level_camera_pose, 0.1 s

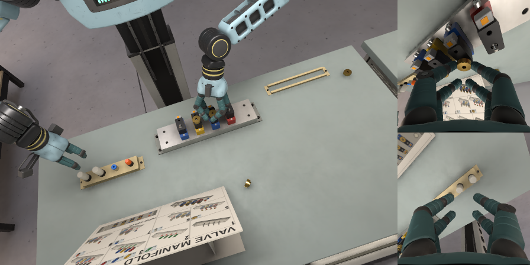R -454 592 228, 0 100 0, -94 0 35, 33, tips 18 -24 131, 19 25 131, -19 25 131, -19 -24 131. L -50 641 370, -13 90 -42, 95 -1 -31, 20, tips 18 19 130, 19 -18 131, -19 -11 129, -19 11 129. Base. Camera 763, -12 89 43, 99 14 0
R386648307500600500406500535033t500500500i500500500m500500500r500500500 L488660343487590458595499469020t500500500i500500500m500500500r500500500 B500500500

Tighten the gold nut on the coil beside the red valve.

Ri500499500 L486660344467590472563499422005t500489497i500515494m500506497r500493497
